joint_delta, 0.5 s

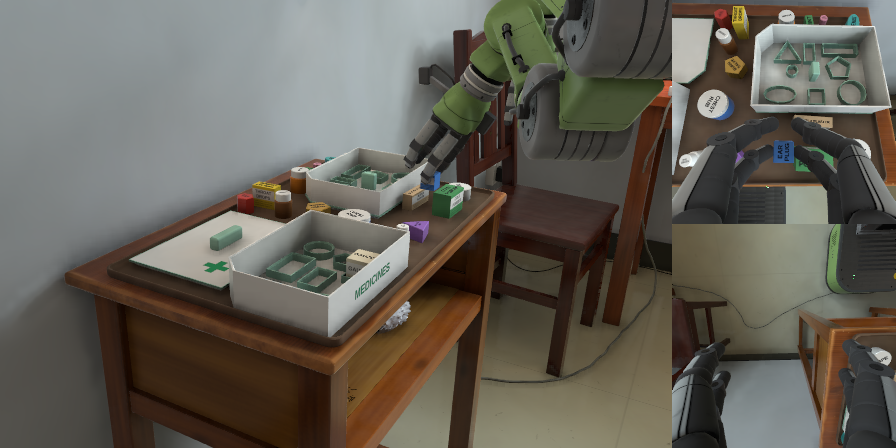R joints 53 -14 73 49 127 139 -16, 334 -538 131, 0 0 -100, 0 100 0, 126, tips 18 -74 147, 18 74 147, -18 74 147, -18 -74 147. L joints -63 4 35 67 119 110 -68, 411 -206 95, 50 -1 -87, -2 -100 0, 13, tips 18 15 146, 18 -14 145, -18 -19 147, -18 19 147. Torso joints 688. Base. Camera 30 767 405, 45 -81 -37, -87 -49 2

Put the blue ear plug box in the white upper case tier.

R500497503501499502499500i500500500m500500500 L551760376293563384544504t500501500i500497501m500505500r500495500 B500500500
